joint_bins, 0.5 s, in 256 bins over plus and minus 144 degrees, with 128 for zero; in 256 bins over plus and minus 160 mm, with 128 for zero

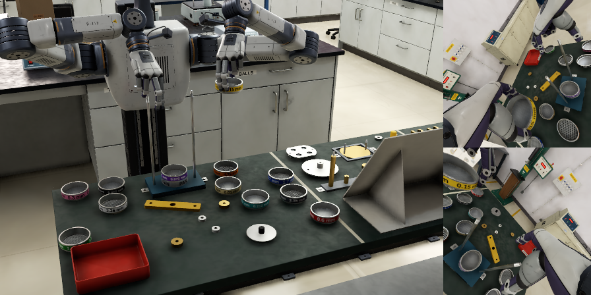R joints 119 34 -86 128 84 -90 81, 417 -56 300, 2 -9 -100, 98 21 0, 94, tips 15 -9 124, 23 98 127, 6 103 125, -10 40 66, -22 39 59. L joints 95 56 -55 126 90 -92 34, 433 170 331, 5 7 -100, -81 58 0, 73, tips 15 -3 125, 23 -91 126, 6 -92 125, -10 -43 56, -22 -42 51. Torso joints 598. Base. Camera 1772 -300 800, -85 29 -43, 32 95 -1

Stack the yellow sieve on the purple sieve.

120 158 128 134 131 144 87 249 128 128 128 128 128 128 128 128 128 128 128 128 128 128 128 149 106 110 122 128 122 166 155 128 128 128 128 128 128 128 128 128 128 128 128 128 128 128 129 128 128 128
